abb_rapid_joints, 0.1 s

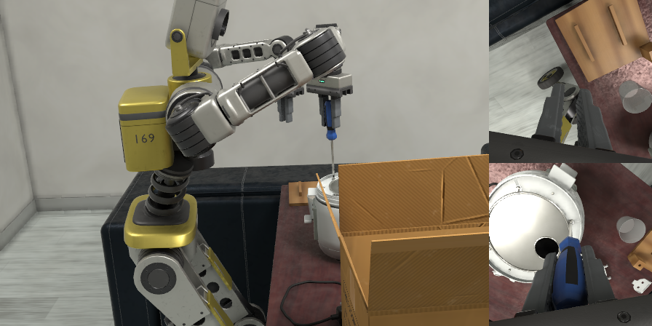R joints 118 5 -98 91 -63 86 44, 373 46 322, 1 -3 -100, -62 78 -3, 24. L joints 96 96 -87 127 96 -99 74, 290 390 243, -1 0 -100, 69 -73 0, 15. Torso joints 395. Base. Camera 128 -1618 817, 1 94 -33, 100 -4 -7
T_ROB_R: MoveAbsJ [118.2,5.5,-98.4,91.0,-62.8,86.1,43.9], vmax, fine, tool0;
T_ROB_R: g_MoveTo 23.9;
T_ROB_L: MoveAbsJ [96.4,96.2,-86.6,126.8,95.6,-98.5,74.5], vmax, fine, tool0;
T_ROB_L: g_MoveTo 14.5;
Set_torso [395.2];
Set_base [0.0,0.0,0.0];

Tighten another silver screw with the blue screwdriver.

T_ROB_R: MoveAbsJ [119.8,4.5,-101.2,90.2,-60.4,84.1,64.4], vmax, fine, tool0;
T_ROB_R: g_MoveTo 0.0;
T_ROB_L: MoveAbsJ [96.4,96.1,-86.6,126.7,95.6,-98.6,74.4], vmax, fine, tool0;
